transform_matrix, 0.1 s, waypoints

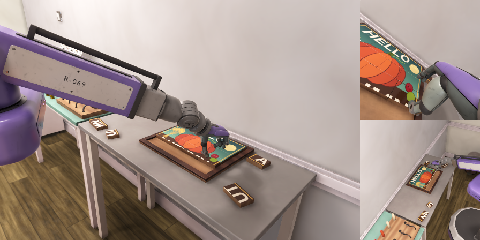R 668 63 795, 19 5 -98, 95 26 20, 60, tips 15 10 122, 24 85 123, 6 85 123, -9 31 78, -18 33 70. Base. Camera 230 -632 1258, 36 84 -40, 92 -39 2
matrix: -0.264 0.946 0.189 0.668 0.965 0.258 0.054 0.063 0.003 0.196 -0.981 0.795; gripper: 0.060; thumb: 0.015 0.010 0.122; index: 0.024 0.085 0.123; middle: 0.006 0.085 0.123; ring: -0.009 0.031 0.078; little: -0.018 0.033 0.070
base: 0.000 0.000 0.000

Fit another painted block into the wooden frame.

matrix: -0.027 0.986 0.162 0.693 1.000 0.027 0.006 0.056 0.002 0.162 -0.987 0.804; gripper: 0.077; thumb: 0.015 0.001 0.122; index: 0.024 0.094 0.122; middle: 0.006 0.094 0.123; ring: -0.009 0.031 0.077
base: 0.000 -0.001 0.000
